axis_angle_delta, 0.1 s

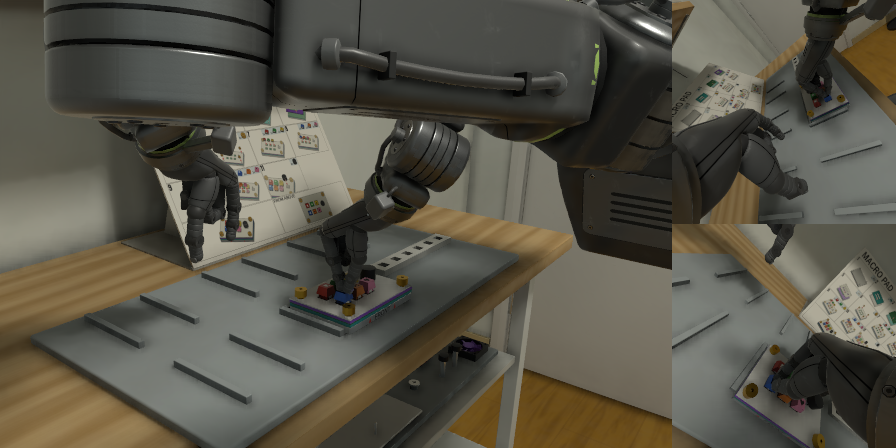R 380 97 62, 1 1 -100, 100 -1 1, 0, tips 12 32 105, 15 41 105, 5 37 59, -8 34 52, -18 33 47. L 447 243 139, 0 0 -100, -32 95 0, 41, tips 12 -3 104, 12 -76 105, 6 -36 62, -8 -33 56, -18 -33 50. Base. Camera -41 673 361, 58 -76 -30, -79 -61 3

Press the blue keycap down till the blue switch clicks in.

right position: -0.1 -0.1 -0.8; rotation: -0.32 0.94 -0.14 0.1; thumb: 0.1 0.9 -0.3; index: 0.1 -0.4 -0.2; middle: 0.0 0.0 0.1; ring: 0.0 0.0 0.1; little: 0.0 0.0 0.1
left position: 0.0 0.0 0.0; gripper: 4.1; thumb: 0.0 0.0 0.0; index: 0.0 0.0 0.0; middle: 0.0 0.0 0.0; little: 0.0 0.0 0.0
